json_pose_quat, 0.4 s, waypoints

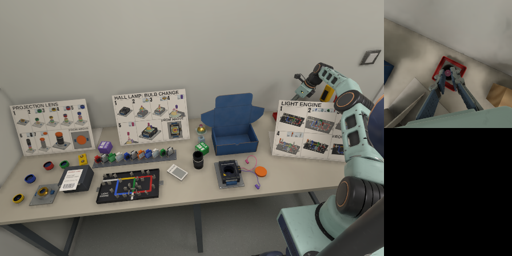R 761 -185 115, 27 25 -93, 65 -76 -2, 17. Base. Camera -199 459 896, 73 -3 -68, -9 -99 -5
{"arm": {"position": [0.761, -0.185, 0.115], "rotation": [0.072, -0.921, -0.341, -0.173], "gripper": 0.017}, "base": [0.000, 0.000, 0.000]}

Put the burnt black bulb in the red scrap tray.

{"arm": {"position": [0.761, -0.185, 0.113], "rotation": [0.071, -0.921, -0.341, -0.174], "gripper": 0.000}}
